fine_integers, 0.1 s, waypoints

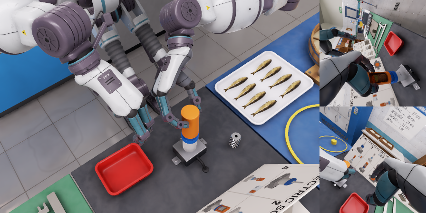R 702 -411 280, 0 0 -100, 99 15 0, 60, tips 22 18 153, 30 98 155, 6 98 155. L 728 -256 197, 69 9 -71, -13 99 0, 38, tips 22 -31 153, 30 -90 154, 5 -90 154. Camera 1086 -565 890, -50 31 -81, 60 80 -6
70220,-41135,27995,-20457,-23809,-60,6022,2154,1761,15304,2977,9800,15490,588,9846,15452,72801,-25598,19746,-1580,23623,623,3842,2224,-3128,15276,3046,-9005,15403,537,-9015,15424

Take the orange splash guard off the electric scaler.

70111,-41162,27996,-20625,-23689,-18,6120,2163,1718,15308,2975,9820,15492,586,9900,15453,72792,-25531,22408,-1599,23610,620,2303,2470,-6294,14210,2983,-6933,14901,578,-7751,15042
